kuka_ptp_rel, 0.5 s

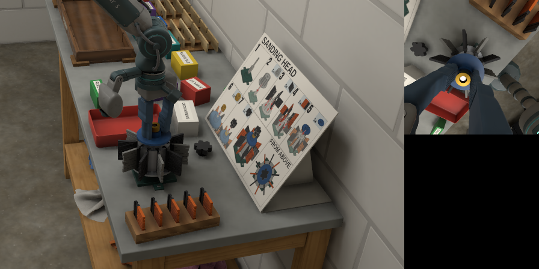R joints 5 45 91 0 44 -113, 636 -51 129, 0 0 -100, -95 -32 0, 31. Torso joints 281. Camera 291 -1296 993, 30 78 -55, 95 -31 8

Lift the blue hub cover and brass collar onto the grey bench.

PTP_REL {A1 0.74, A2 -2.43, A3 -4.43, A4 0.12, A5 6.70, A6 -3.98}
GRIP(20.7)
